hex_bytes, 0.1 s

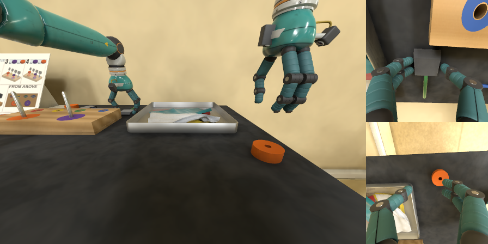R 188 46 265, -1 100 1, 0 1 -100, 61, tips 0 -39 146, 12 39 147, -12 39 147. L -252 135 530, -2 99 16, -100 -2 0, 55, tips 0 37 146, 12 -35 147, -12 -36 147. Base. Head 0 20. Camera 157, 0 34 94, 100 0 0

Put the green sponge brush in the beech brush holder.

80080080080080080084E800800800800800800800800800800800800800800800A2E8007F180080080E80080080E800800800800800800
